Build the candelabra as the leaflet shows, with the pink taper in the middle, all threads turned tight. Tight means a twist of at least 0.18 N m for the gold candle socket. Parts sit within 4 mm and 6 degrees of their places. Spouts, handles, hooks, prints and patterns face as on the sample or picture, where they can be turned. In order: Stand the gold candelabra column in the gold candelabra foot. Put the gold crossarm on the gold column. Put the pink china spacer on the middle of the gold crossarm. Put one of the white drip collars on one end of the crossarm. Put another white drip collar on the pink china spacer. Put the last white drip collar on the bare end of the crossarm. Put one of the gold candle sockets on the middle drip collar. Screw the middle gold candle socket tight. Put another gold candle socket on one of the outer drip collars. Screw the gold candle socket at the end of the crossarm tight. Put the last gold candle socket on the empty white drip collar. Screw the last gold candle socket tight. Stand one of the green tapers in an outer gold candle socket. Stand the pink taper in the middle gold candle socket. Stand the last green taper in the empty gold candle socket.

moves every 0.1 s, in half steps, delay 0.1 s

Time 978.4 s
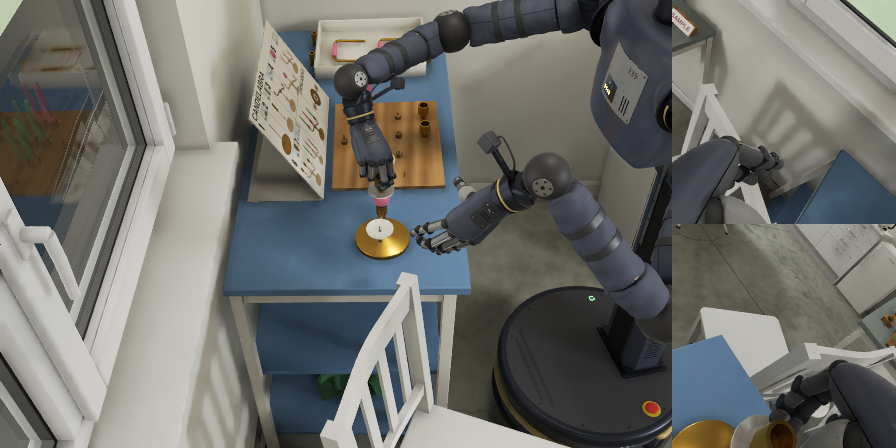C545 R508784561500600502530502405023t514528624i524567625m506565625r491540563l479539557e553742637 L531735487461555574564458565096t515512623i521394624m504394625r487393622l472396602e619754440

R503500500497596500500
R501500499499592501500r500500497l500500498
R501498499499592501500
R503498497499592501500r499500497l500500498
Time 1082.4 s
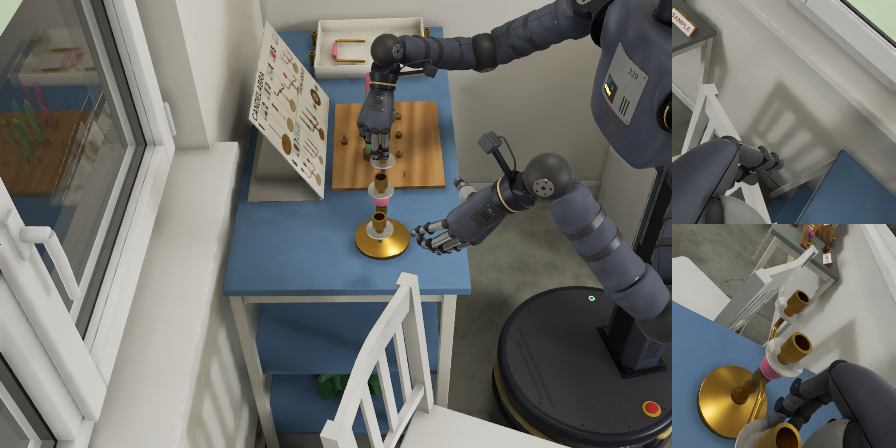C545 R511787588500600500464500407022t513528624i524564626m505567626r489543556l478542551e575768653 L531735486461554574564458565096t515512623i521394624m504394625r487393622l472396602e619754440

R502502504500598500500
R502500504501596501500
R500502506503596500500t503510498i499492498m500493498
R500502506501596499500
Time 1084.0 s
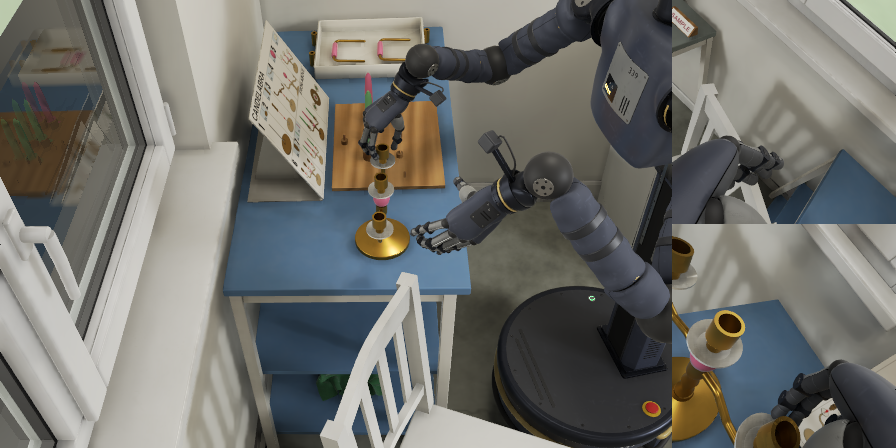C545 R512787589501600501414501448035t515522624i523573626m506573626r490540563l478540557e582776650 L531735487461554574564458565096t515512623i521394624m504394625r487393622l472396602e619754440

R499498499497390500500r500500502e470464513
R500498500499390499500
R500500500499392499500r500500502l501500501
R499500499499392501500
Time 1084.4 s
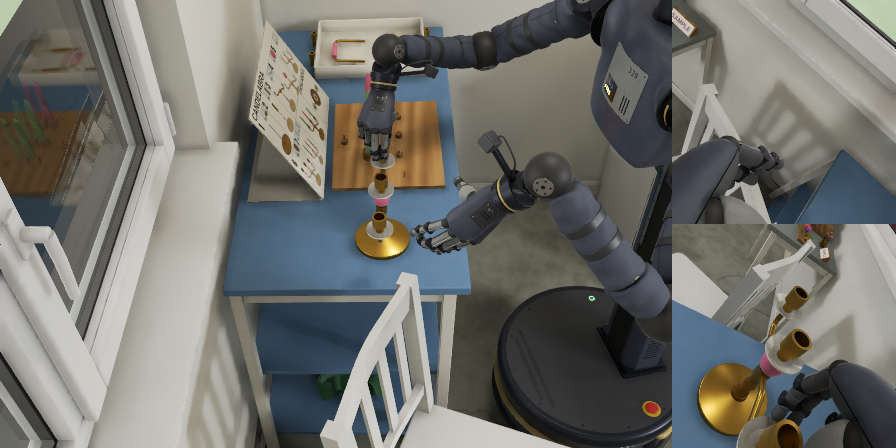C545 R511787589501600501480501402035t515522624i524572625m506573626r490541565l478540558e575768654 L531735487461555574564458565096t515512623i521394624m504394625r487393622l472396602e619754440

R500500497499392501500t500504500i500496500m500495500l501499501
R501498499500402500500i500495500m500494500
R501498499500420500500t500504500i500495500m500494500e450446463
R500498500500454500500t500504500i500495500m500494499
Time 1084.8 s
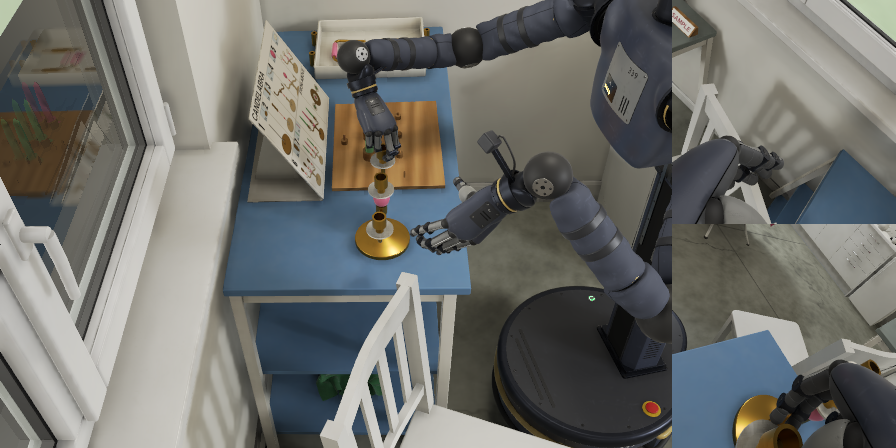C545 R511787589500600500546500411029t515525624i524569625m506569626r490541566l479539559e563758644 L531735487461555574564458565096t515512623i521394624m504394625r487393622l472396602e619754440

R499498501500488500500t500499500i500495500m500494500
R501500501500524500500i500495500m500499499e510502525
R499500501500556500500i500495500
R499502504500584500500t500503500i500499500m500497499
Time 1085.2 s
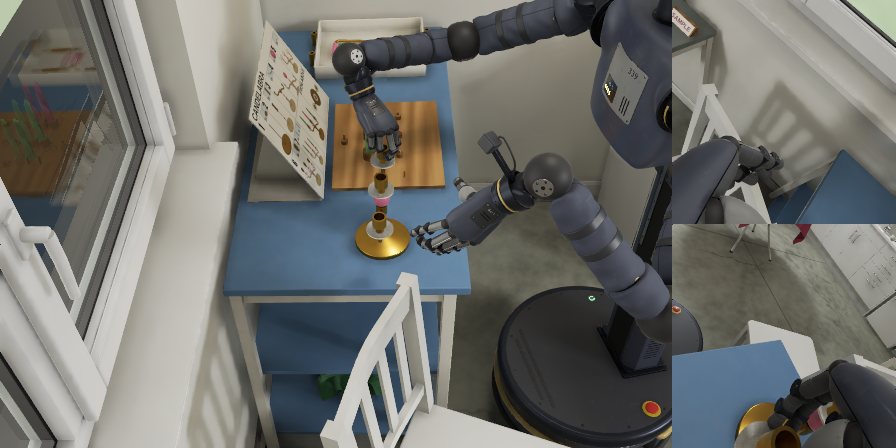C545 R512787589500600501552500415026t515524624i524563626m506566626r490541566l479539560e560754644 L531735486461554574564458565096t515512623i521394624m504394625r487393622l472396602e619754440

R497500503500602500500t500507499i499498499m500493499r500500498l500500499
R497500503500610503500t500511498i499496498m500491498r500500497l500500497
R497502503500612503500t501511497i499495498m499490497l501500497
R498500506499612501500r500500497l501501497
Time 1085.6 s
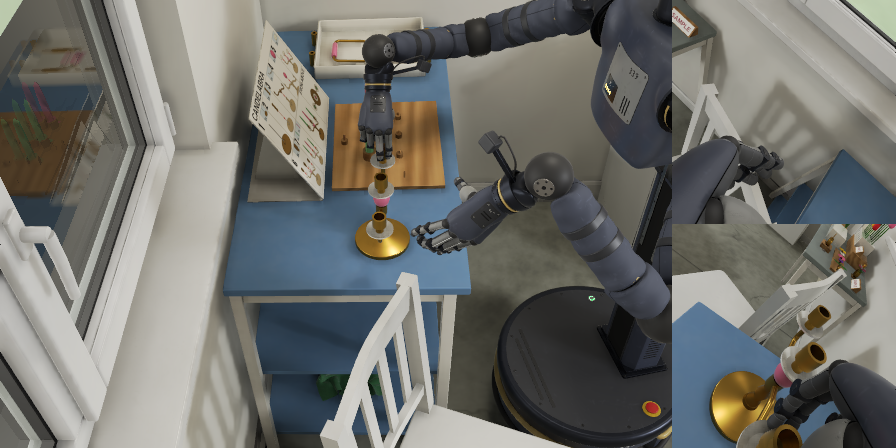C545 R512787588500600501481501402022t515527624i524563625m507567626r490540564l479539558e571760657 L532735486461554574564458565096t515512623i521394624m504394625r487393622l472396602e619754440

R498500506500612500500r500500497l501501497
R498500506500612500500t500508498i499494498m500490496
R499500507499612501500t499508498m500489496r500500497l500500498
R501500508500612503500l500500498
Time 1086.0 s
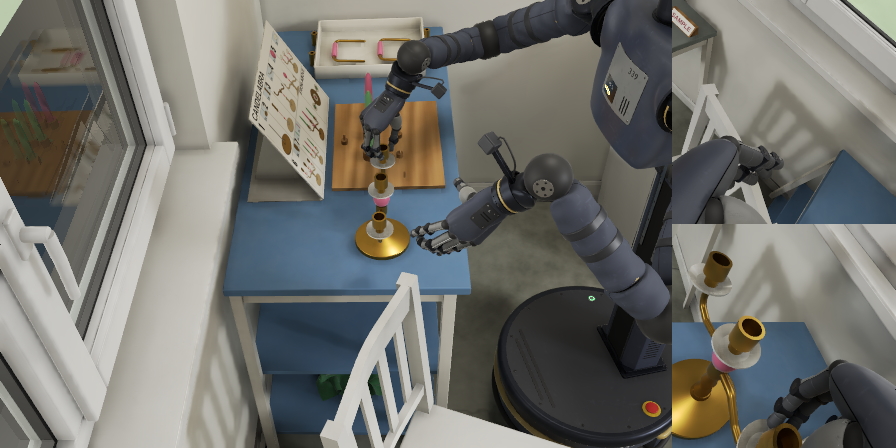C545 R511787588501600500415501447022t517528624i524563625m506567626r490540561l479540554e578765661 L531735486461554574564458565096t515512623i521394624m504394625r487393622l472396602e619754440

R501500508501610501500t499506499i499495499m500492498
R501500508501600501500t499502500i499499500m500497500r500500501l501500500
R501498508501584501500t499500500i500501500m500501500l500500501
R501498508501550499500t499499500i500502500m500503500
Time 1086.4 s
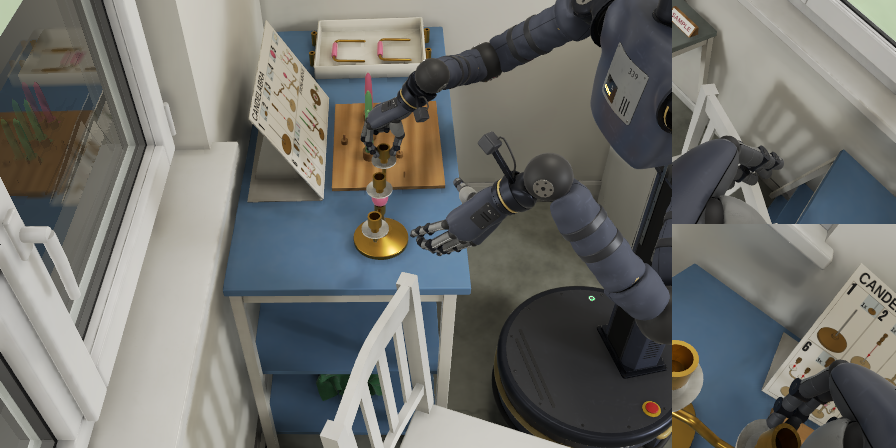C545 R511787588500600499401500511023t517527624i525563625m507567627r490540559l479540553e576772648 L531735486461554574564458565096t515512623i521394624m504394625r487393622l472396602e619754440

Rt499497499i500503499m500504499l500500501
R502500504501504501500t499497500i500504500m500505500
Rt499495500i499507500m499504500r500500502l500500502
R501500499500500500500t499496500i499505500m499502499r500501503l500500503
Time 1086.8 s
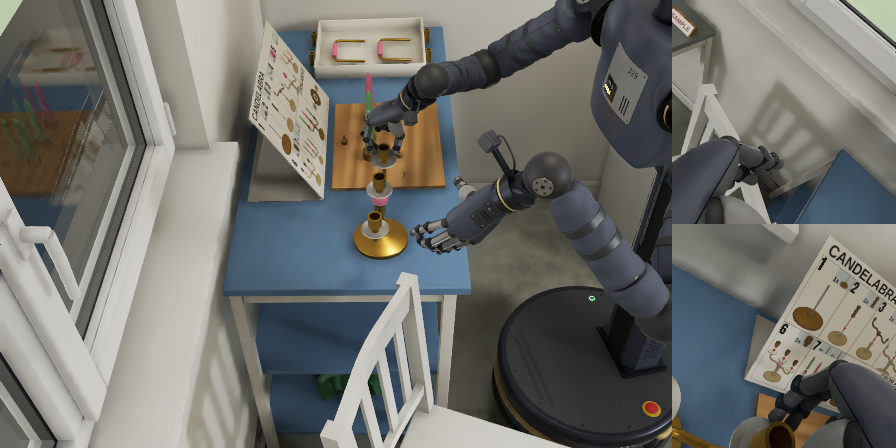C545 R511787589500600500406500534032t517524624i525568625m507572626r490540561l478540554e574773643 L531735487461555574564458565096t515512623i521394624m504394625r487393622l472396602e619754440

R500500497500494500500t499499500r500501503
R499500499500472500500m500499499r500500502
R500500500500446500500t499501500r500500502l500500502
R500500503500420500500
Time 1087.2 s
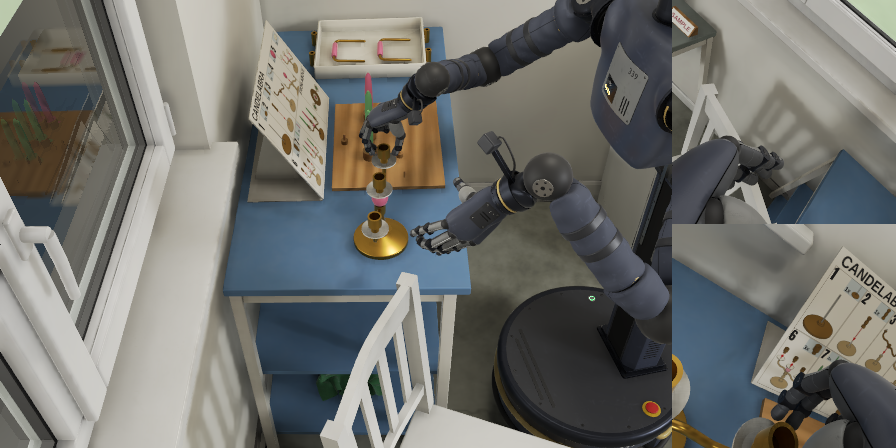C545 R511787589500600500402500519036t516521624i524572625m506572625r490541564l478540557e575773645 L531735486461554574564458565096t515512623i521394624m504394625r487393622l472396602e619754440

R500500503499400499500r500500502
R501498501499392499500
R500498500497390500500l501499501
R497498500497390500500
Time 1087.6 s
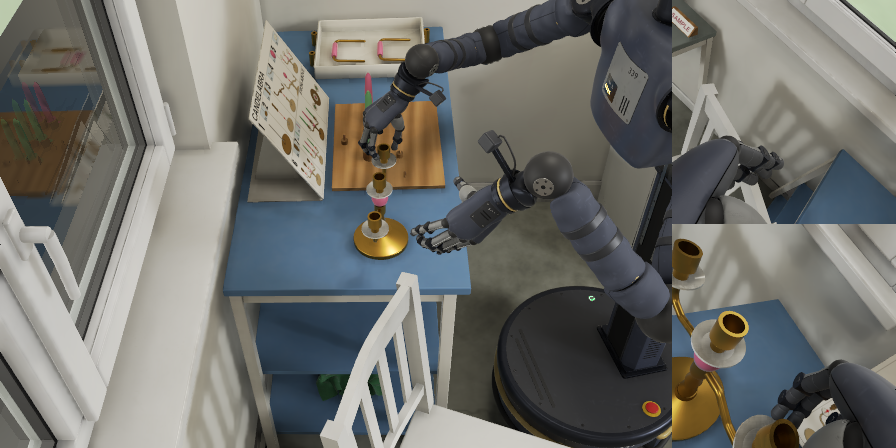C545 R512787589501600501414502448036t515522624i524572625m506572625r490541566l478540559e578767659 L531735487461555574564458565096t515512623i521394624m504394625r487393622l472396602e619754440

R497498500497392500500
R499498501497392500500
R499498499497390500500
R499498499499390501500
